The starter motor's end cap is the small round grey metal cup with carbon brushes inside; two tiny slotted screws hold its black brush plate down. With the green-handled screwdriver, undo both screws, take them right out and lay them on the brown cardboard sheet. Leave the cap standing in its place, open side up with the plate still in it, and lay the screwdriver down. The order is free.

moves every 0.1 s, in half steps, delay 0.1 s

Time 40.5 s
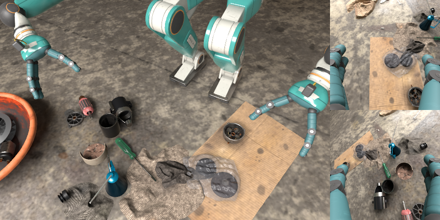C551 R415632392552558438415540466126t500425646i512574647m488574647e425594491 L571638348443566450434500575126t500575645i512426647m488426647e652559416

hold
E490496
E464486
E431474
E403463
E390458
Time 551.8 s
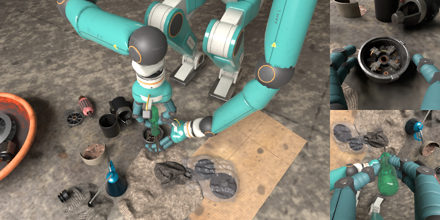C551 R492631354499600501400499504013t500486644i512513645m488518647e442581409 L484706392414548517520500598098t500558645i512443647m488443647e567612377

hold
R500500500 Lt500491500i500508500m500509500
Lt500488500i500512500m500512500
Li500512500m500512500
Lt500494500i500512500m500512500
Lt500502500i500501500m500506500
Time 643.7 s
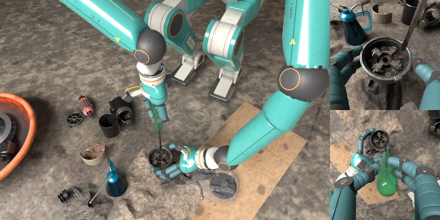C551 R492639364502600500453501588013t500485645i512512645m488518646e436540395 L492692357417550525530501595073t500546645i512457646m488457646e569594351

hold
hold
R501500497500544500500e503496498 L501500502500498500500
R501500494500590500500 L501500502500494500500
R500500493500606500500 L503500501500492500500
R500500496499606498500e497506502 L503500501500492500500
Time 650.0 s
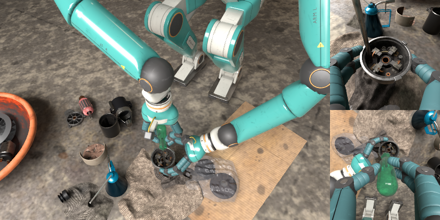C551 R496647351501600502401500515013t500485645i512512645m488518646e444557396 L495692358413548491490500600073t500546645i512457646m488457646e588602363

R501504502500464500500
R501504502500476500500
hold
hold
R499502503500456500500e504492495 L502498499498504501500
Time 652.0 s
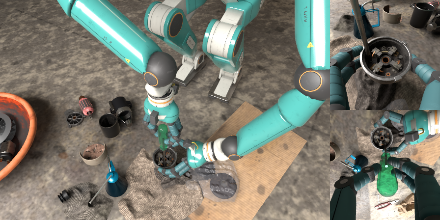C551 R496646353499600497597500478013t500485645i512512645m488518646e444550394 L496692358413547511513500599073t500546645i512457646m488457646e580597354

R496502500501392502500 L503498498499508498500
R496502498501392502500 L503498498498508501500
R497504499502394499500e498498501 L503498501500508500500
R498502497502394499500i500481491 L501498497500508500500
R498502497500392500500 L501496497498508501500
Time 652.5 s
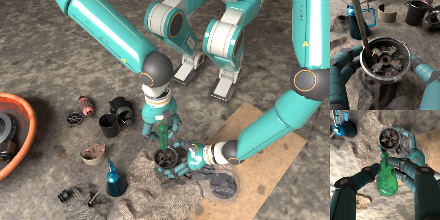C551 R495646352502600498564500577013t500485645i512512645m488518646e444549394 L497692358414547518521500598073t500546645i512457646m488457646e576596353

R499504498500392500500e502500499 L502498499500508500500
R499502498500392500500 L502498499500508500500
R501502497500392500500 L502498499498508501500
R501504497500392500500e504502500 L503498498498508501500
R501502497500400500500 L501498497500508500500
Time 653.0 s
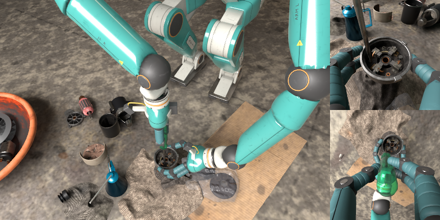C551 R495646352503600500480501598013t500485645i512512645m488518646e444549393 L497692358415547524528500596073t500546645i512457646m488457646e573595352

R501502497500438500500
R500502500500476500500
R501496502
R501490502
R500490500
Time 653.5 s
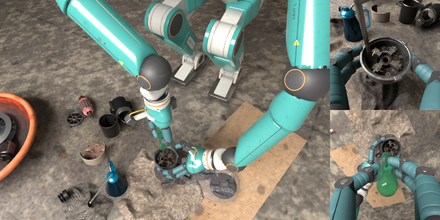C551 R496645352502600501453501588013t500485645i512512645m488518646e445549393 L497692357416547526530500596073t500546645i512457646m488457646e572595351

R499492498500508500500 L503500501
R498494501500546500500e496492500 L501500502499496498500
R498496501500586500500 L498500501499490498500
R497500502499604498500e492496503 L498500501500486500500
R498500504501606497500 L498498501500486500500
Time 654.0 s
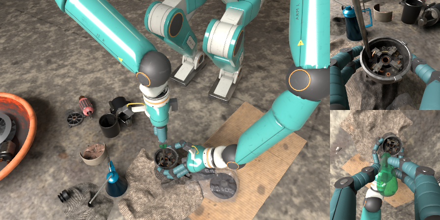C551 R495645352503600499504501600013t500485645i512512645m488518646e443548393 L497692357415548520523500597073t500546645i512457646m488457646e575595352

R498500504501606497500e496496500 L498500501500486500500
R499500503502608499500 L497500502500486500500
R499498503502608499500 L497500502500486500500
R498500504501608497500e494502502 L497498499499486498500
R498500504501608497500 L498498501499488498500
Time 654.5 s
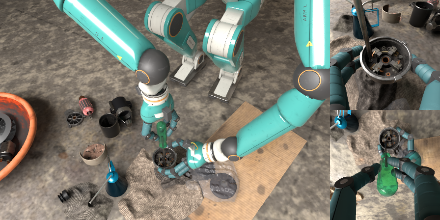C551 R494645353503600497591499540013t500485645i512512645m488518646e442548394 L496692357413549508509501600073t500546645i512457646m488457646e581597355

R498500501501606497500 L498498501500488500500
R498500501502606496500e497504502 L497500502500486500500
R497500502503606498500 L497500502500486500500
R496498500503608498500 L497500502500486500500
R496500500504608495500e493508504 L497498502500486500500
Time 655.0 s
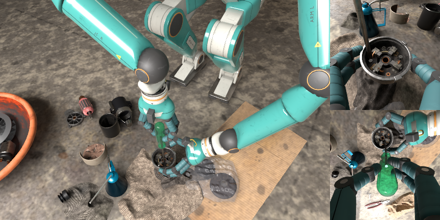C551 R494645353502600498588497453013t500485645i512512645m488518646e441549395 L495692358413549498498501600073t500546645i512457646m488457646e586600359

R497500499504606495500 L498498501500486500500
R497500499504606495500e493508504 L497498499500488500500
R494500499506608494500e494504502 L497500502500488500500
R493500500507608493500 L497500502499486498500
R492500498508606495500 L497500502500486500500
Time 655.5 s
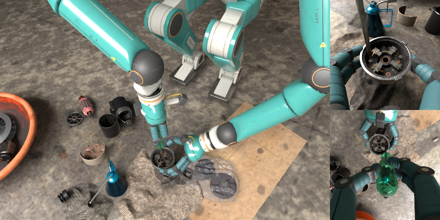C551 R493645353506600499507499400013t500485645i512512645m488518646e438551396 L494692358414550487486501599073t500546645i512457646m488457646e591604367

R492500498508606495500e490506506 L498498501500486500500
R492500498510606494500 L498498501500486500500
R490500499512608493500 L498498501500486500500
R487502499512608493500e481510512 L496500500499486498500
R487502499512606493500e481506512 L496500500499486498500
